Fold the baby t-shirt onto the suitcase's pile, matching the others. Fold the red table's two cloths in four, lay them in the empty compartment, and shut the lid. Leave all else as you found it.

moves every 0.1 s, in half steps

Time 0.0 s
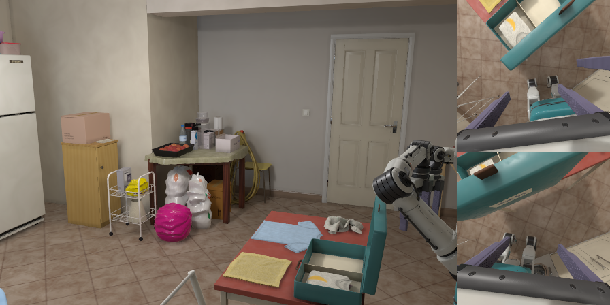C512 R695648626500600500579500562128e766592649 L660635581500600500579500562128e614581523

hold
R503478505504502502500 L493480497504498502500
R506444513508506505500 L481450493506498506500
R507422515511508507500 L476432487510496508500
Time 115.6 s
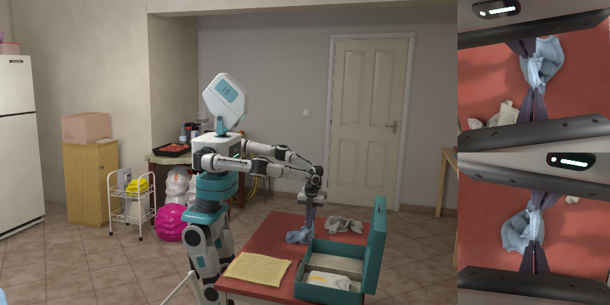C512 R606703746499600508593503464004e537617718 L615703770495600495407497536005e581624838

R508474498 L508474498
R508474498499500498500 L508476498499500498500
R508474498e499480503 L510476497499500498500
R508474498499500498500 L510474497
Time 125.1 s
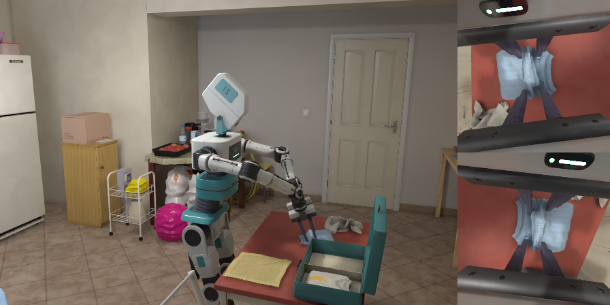C512 R606715734534594505594466492036e524617700 L608715759534594492406534503036e580627836

R480490503499500503500 L479492501499500503500
R476488503500500504500 L476488503500500504500
R472488501500498504500 L473486502500500504500
R471484499500500504500 L475486501500498504508
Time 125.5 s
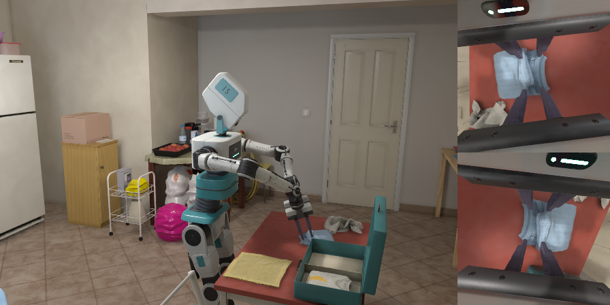C512 R601713734532595505594468493036e522613698 L603712759531595491405532503036e581625837

R465476489500504507500 L490478506501490509500
R458466477501508509503 L506472513499480514516
R453460470502510511500 L512468516500474516500
R452462468502510511500 L509470515500474516517
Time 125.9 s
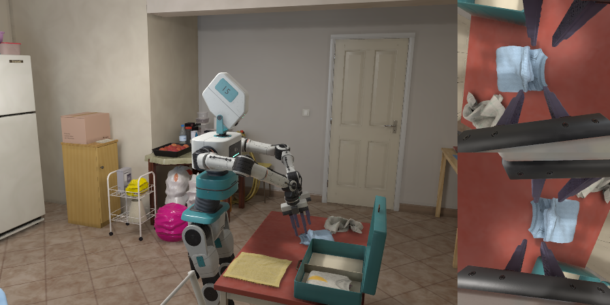C512 R592706730527596503596474487040e516608692 L602707762524597495403523491052e581623838

R453462470501510509500e467468480 L510468513500474516500
R455464472501510509500 L512470512499474514503e502484499
R454476479501508506500 L509482504499472510500
R454490486501506502503 L506494491498470504503
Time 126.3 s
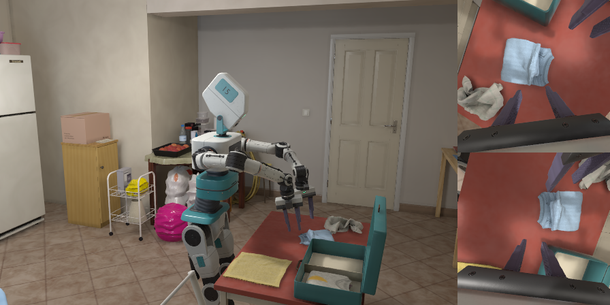C512 R582698724522598503596479480039e507602687 L605701764514599498405513471063e582621838

R454496490501506502500 L503502486497468502500
R455496492499506503500 L504502488497468502504
R454496490498504501500 L503502486498468504500
R453496491500504500500 L503500486498468504503
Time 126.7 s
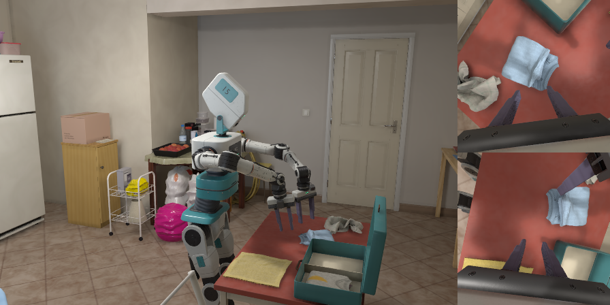C512 R572697722522598502595479476042e499602683 L606701761512599499415510448070e580622833

R453496491500506500500e455506480 L505498485497468502500
R454496490501506502503e455516480 L506500487497468502503
R454494490501504502500e455514483 L503500486497468502500
R454496490500504500504 L503500486497468502503
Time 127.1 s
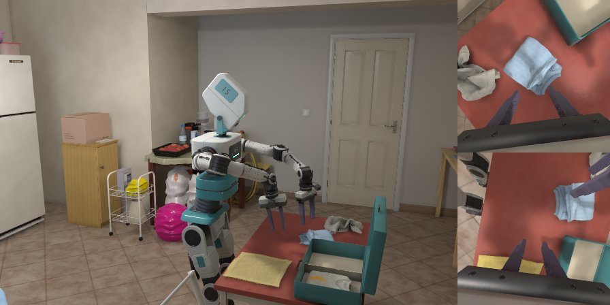C512 R561696720522598501594479473042e489604679 L607701758510600500431507428076e577623829

R453496491500506500500 L503500486497468502500
R455494492 L506500487497468502504
R454496490499504503500 L503502486497468502500
R454496490499506503500 L503500486498468504503
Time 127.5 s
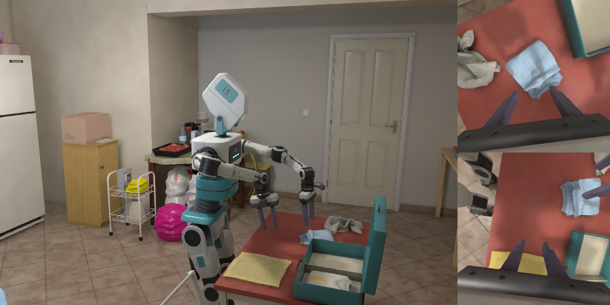C512 R551695718522598500593479469046e478605676 L607701755508600500451504413083e575624825

R453496491500506500500 L505500485498468504500
R453496491500504500504 L505500485497468502503
R454496490500504500500 L505500485497468502500
R459496490500506500500 L504500488497470502500
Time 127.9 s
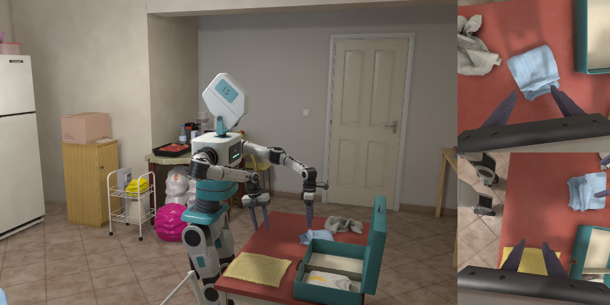C512 R541694716522598500592479466049e466609675 L608701752505600499474500404090e571625819

R474498495 L502500492498482501500
hold
hold
hold
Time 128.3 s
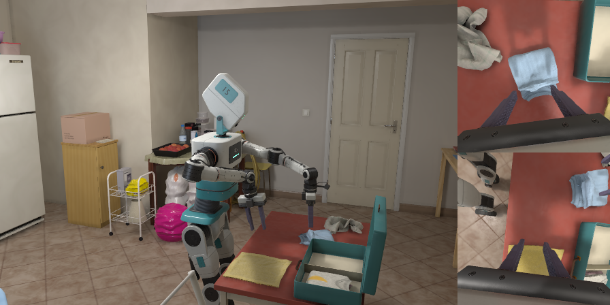C512 R537694715522598499591479464050e462610675 L609701751505600499482500402090e569625817

hold
hold
L511508495499496487500e509494506
L521516492499494475500
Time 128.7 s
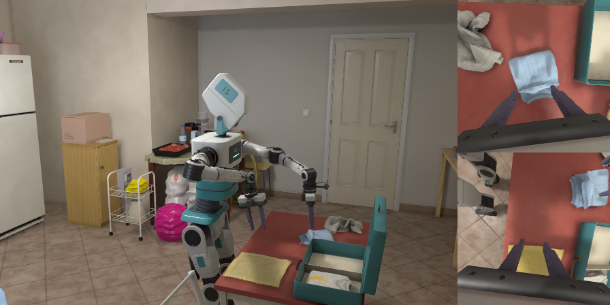C512 R537694715522598499591479464050e462610675 L610702750512599499483501401090e570625818

L523518491497492472500
L524518490497492472500
L523516488497492472500
L520516488497492472500
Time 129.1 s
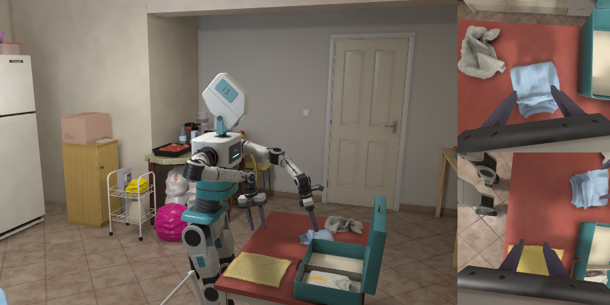C512 R537694715522598499591479464050e462610675 L615706748533594498490501401090e571626819

L522516489497492472500
L521518492496494474500
L514526496497496483500
L506536499
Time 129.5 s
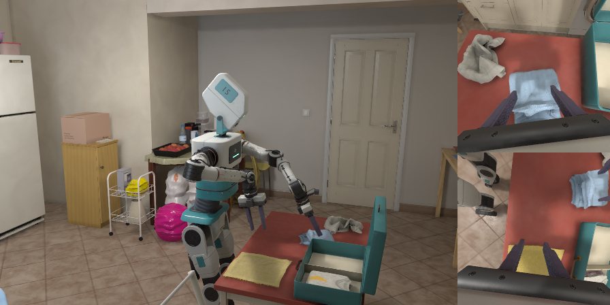C512 R537694715522598499591479464050e462610675 L619710746547588497494500400090e569629818

L503540498
L504538500
L503524501
hold
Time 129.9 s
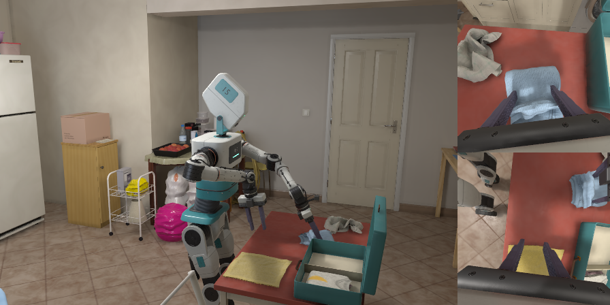C512 R537694715522598499591479464050e462610675 L620718746547588497494500400090e566634816

hold
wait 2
L500502500
L503504501
L503506501
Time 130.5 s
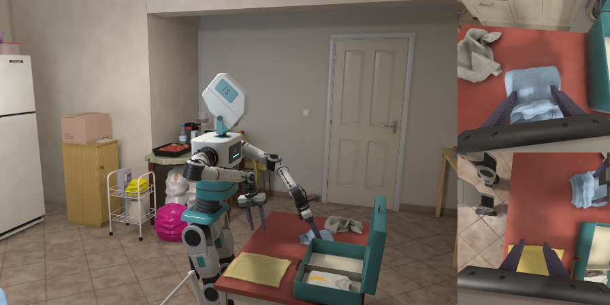C512 R537694715522598499591479464050e462610675 L620718746547588497494500400090e566634816

L502506499
L502504499
L503504501
L503506501
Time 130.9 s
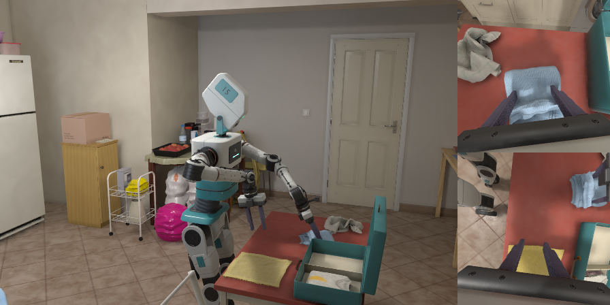C512 R537694715522598499591479464050e462610675 L620719746547588497494500400090e566635815

L503506501
hold
hold
L498504504
L487504510500502500500
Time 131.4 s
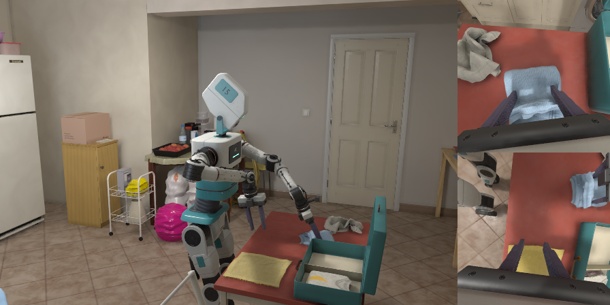C512 R537694715522598499591479464050e462610675 L620719746547588497494500400090e566635815

L474506516500504500500
L468510520503506501500
L466514521503506501500
L466516521501506502500
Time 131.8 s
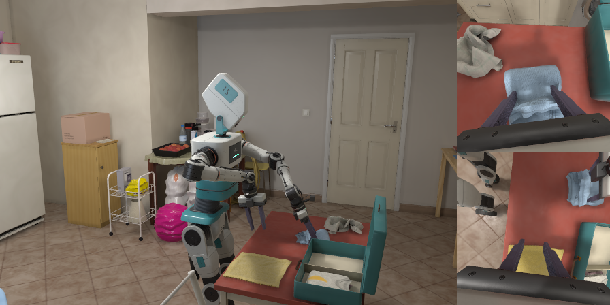C512 R537694715522598499591479464050e462610675 L614720749548588495490500401090e571633822

L464518522502506503500
R502500499 L462520523504506502500
L461522524504506502500
L459524525503506505500
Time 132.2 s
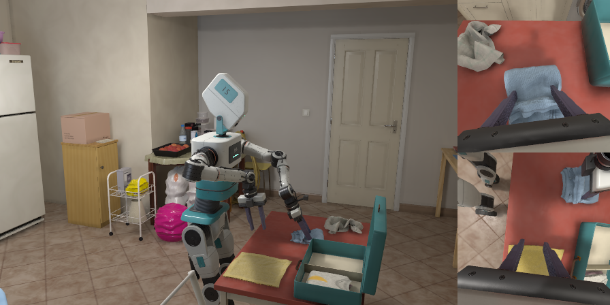C512 R537694715522598499591479464050e462610675 L609720753549587492486499401090e575632828

L460526527
L457528526506504506500
L457528526506506506500
L457530529506506506500
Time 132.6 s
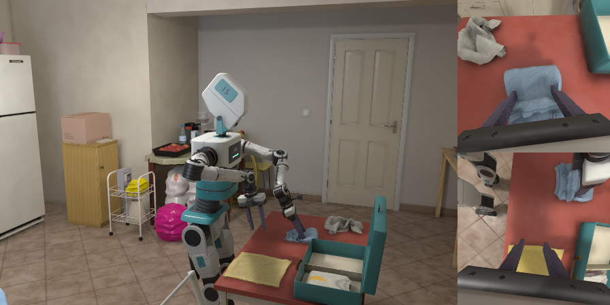C512 R537694715522598499591479464050e462610675 L601720757548587490482499402090e578631832

L458532530505508504500
L457532533506508506500
L457532533507506507500
L457534533506506506500
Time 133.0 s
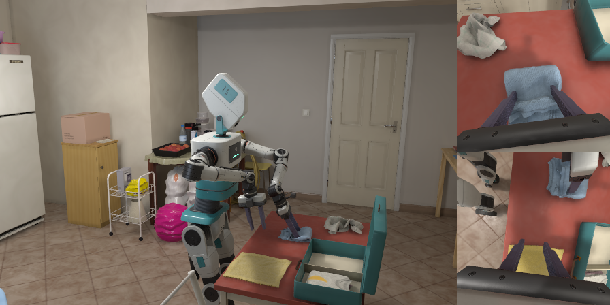C512 R537694715522598499591479464050e462610675 L594720761548587487477498403090e580631836

L457534533506506506500
L456534536507506507500
L456534536507506507500
L456534536507508507500
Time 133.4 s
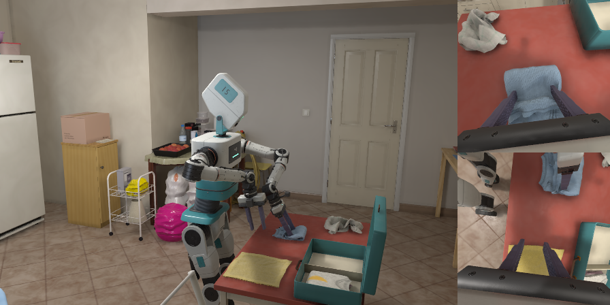C512 R537694715522598499591479464050e462610675 L587720766548586485472498404090e581631840

L455536534507508507500
L455536537507506507500
L455536537507506507500
L455536537507506507500
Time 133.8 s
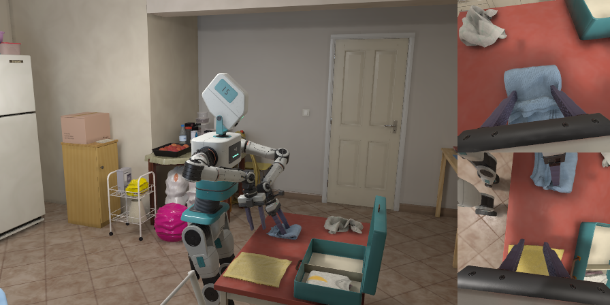C512 R537694715522598499591479464050e462610675 L580720771547586482467498406089e582632843

L456536536509506506500
L468536529
L481536519507502507500
hold
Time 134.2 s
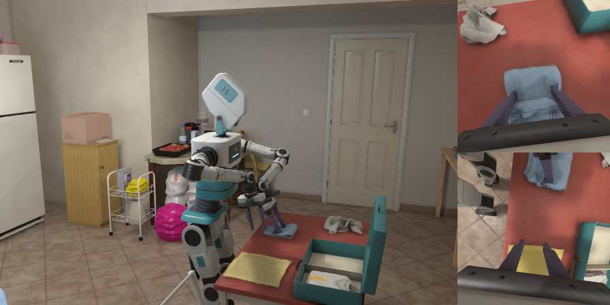C512 R537694715522598499591479464050e462610675 L575720774547586481465498406090e582632844

hold
L488530514
L488524514
L489520513
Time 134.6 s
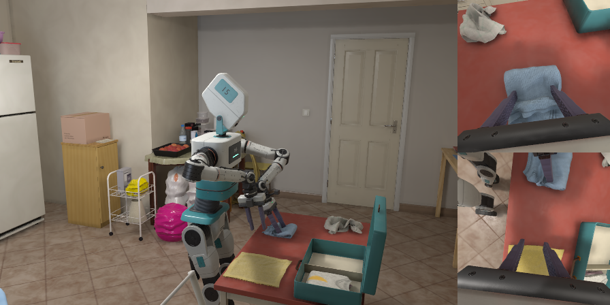C512 R537694715522598499591479464050e462610675 L575720774546587481464499407090e582632844

L493514511
hold
hold
hold
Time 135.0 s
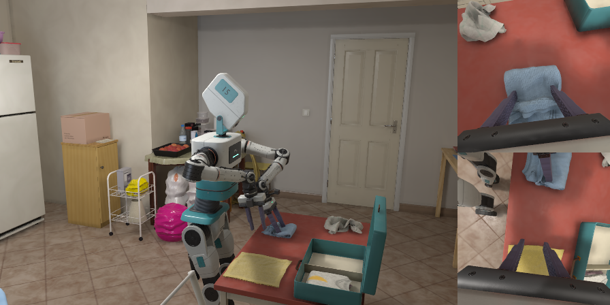C512 R537694715522598499591479464050e462610675 L574720774545587482464499407090e582632845

L487510513507500507500
L478506518511500510500e501492497
L475508517510500513500e501492497
L474508516508500514500
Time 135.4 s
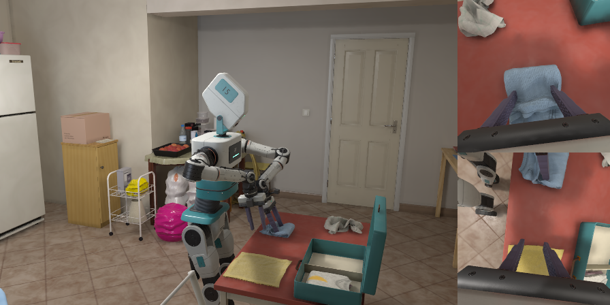C512 R537694715522598499591479464050e462610675 L571719776541590485464500407090e583630845

L472508515508500514500
L472508515508500514500
L472508515508500514500
L472508515507500515500
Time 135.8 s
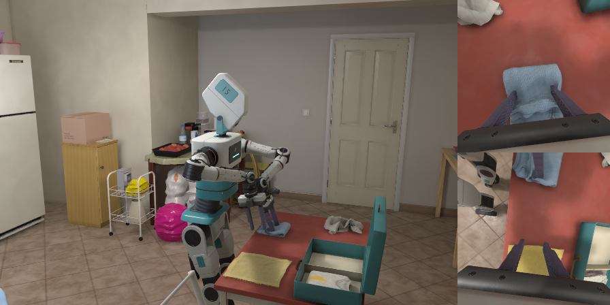C512 R537694715522598499591479464050e462610675 L565720779531594489465501406090e583631846

L471508513507502515500
L471508513508502514500
L472508515508500514500
L473508514506500513500
